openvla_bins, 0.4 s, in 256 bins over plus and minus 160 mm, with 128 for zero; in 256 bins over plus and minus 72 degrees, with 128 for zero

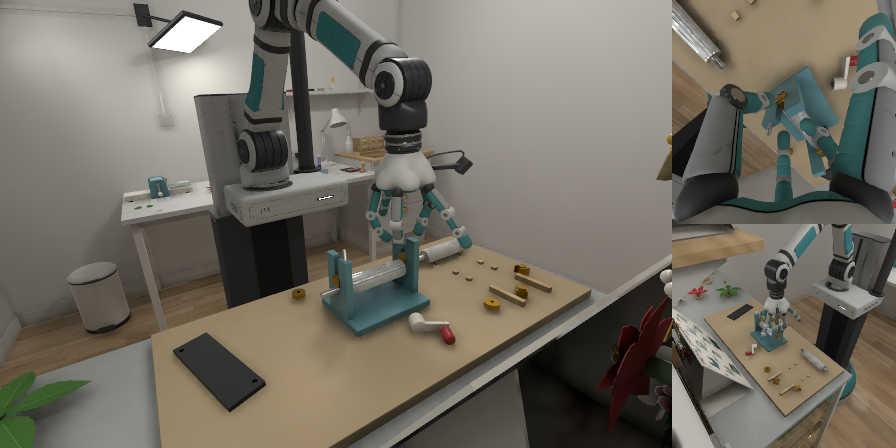R 124 17 605, 9 93 36, -85 26 -45, 45, tips 0 -32 147, 104 -34 136, 17 24 146, -18 25 147, -104 -34 136. Base. Camera 373, -6 -94 -34

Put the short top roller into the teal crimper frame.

145 86 146 92 107 101 103 128 124 128 131 127 125 130 131 128 126 131 128 125 127 126 128 128 128
